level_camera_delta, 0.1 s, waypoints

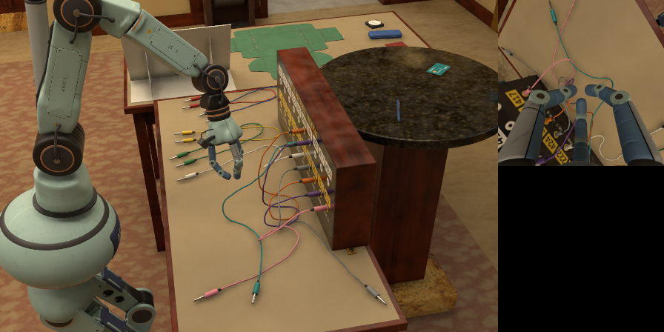R -78 898 1224, 19 94 -29, -49 35 80, 16, tips 0 -16 147, 14 8 147, -14 8 147. Base. Camera 1085, -2 58 81, 100 4 0

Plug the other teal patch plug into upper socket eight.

R499499500500499500501t500500500i500501500m500500500 B501485501
